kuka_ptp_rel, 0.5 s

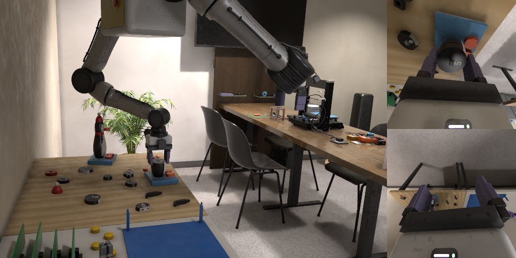R joints 46 20 -56 87 48 -100 51, 536 -103 1136, 0 0 -100, 0 -100 0, 94. L joints -26 24 -35 107 3 -72 -53, 138 177 883, 0 0 -100, 100 -8 0, 56. Torso joints 653. Base. Camera -377 -1110 1323, 45 87 -22, 89 -45 4

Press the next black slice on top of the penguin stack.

R: PTP_REL {A1 0.06, A2 0.06, A3 0.05, A4 0.11, A5 0.06, A6 -0.13, A7 0.01}
L: PTP_REL {A1 0.23, A2 -0.16, A3 -0.12, A4 -0.85, A5 0.01, A6 0.61, A7 -0.01}
L: GRIP(46.9)
SET_torso({t1 -0.9})
